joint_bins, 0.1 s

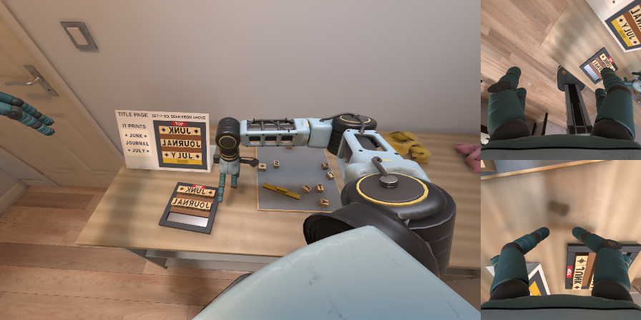R joints 56 58 -71 113 70 -87 -83, 423 -228 63, 0 1 -100, -71 70 1, 32, tips 19 -24 131, 19 24 131, -19 94 114, -19 -94 114. L joints 128 18 -122 56 -51 97 -60, 564 169 382, 0 0 -100, 0 -100 0, 112, tips 19 66 131, 19 -66 131, -19 -66 131, -19 66 131. Torso joints 705. Base. Head -36 50. Camera 116 -46 601, 52 -38 -77, -59 -81 0

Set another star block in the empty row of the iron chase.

126 138 130 123 132 132 114 73 128 128 128 128 128 128 128 128 128 128 128 128 128 128 128 128 128 128 128 255 128 128 128 128 128 128 128 128 128 128 128 128 128 128 128 128 128 128
